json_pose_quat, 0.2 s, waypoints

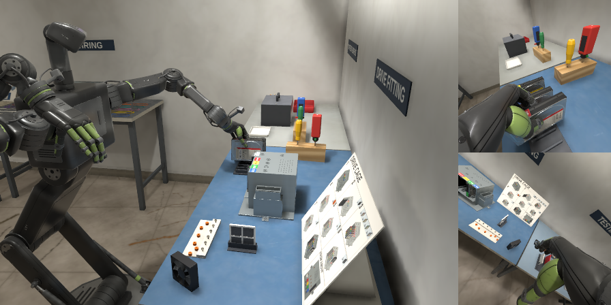R 311 -366 380, 0 0 -100, 100 0 0, 96, tips 15 -12 123, 21 106 124, 4 106 125, -13 107 122, -28 104 102. L 570 455 120, 45 -1 -89, -8 -100 -3, 14, tips 16 -33 124, 21 -63 125, 4 -61 125, -13 -58 122, -28 -59 109. Base. Camera 828 -1040 676, -21 91 -37, 98 21 -3
{"right": {"position": [0.311, -0.366, 0.380], "rotation": [0.001, -0.707, -0.707, 0.000], "gripper": 0.096, "thumb": [0.015, -0.012, 0.123], "index": [0.021, 0.106, 0.124], "middle": [0.004, 0.106, 0.125], "ring": [-0.013, 0.107, 0.122], "little": [-0.028, 0.104, 0.102]}, "left": {"position": [0.570, 0.455, 0.120], "rotation": [0.005, -0.972, 0.044, -0.231], "gripper": 0.014, "thumb": [0.016, -0.033, 0.124], "index": [0.021, -0.063, 0.125], "middle": [0.004, -0.061, 0.125], "ring": [-0.013, -0.058, 0.122], "little": [-0.028, -0.059, 0.109]}, "base": [0.000, 0.000, 0.000]}

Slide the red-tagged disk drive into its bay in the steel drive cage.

{"right": {"position": [0.310, -0.366, 0.380]}, "left": {"position": [0.563, 0.444, 0.125], "gripper": 0.000, "thumb": [0.017, -0.063, 0.111], "index": [0.020, -0.045, 0.119], "middle": [0.004, -0.053, 0.121], "ring": [-0.012, -0.052, 0.120]}}
